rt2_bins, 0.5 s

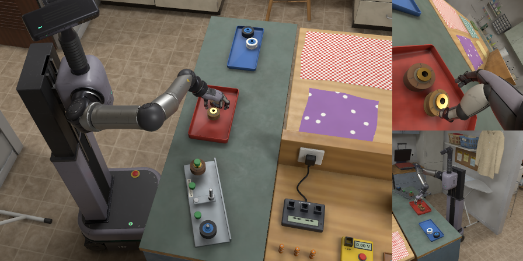R 529 9 965, 4 -4 -100, 100 -4 4, 61, tips 12 3 104, 20 76 105, 5 76 106, -9 34 55. Base. Camera 552 -1161 2381, -6 60 -80, 100 1 -7

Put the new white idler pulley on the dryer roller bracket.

0 149 123 130 130 132 198 61 128 128 128 128 128 128 128 128 128 128 128 128 128 128 128
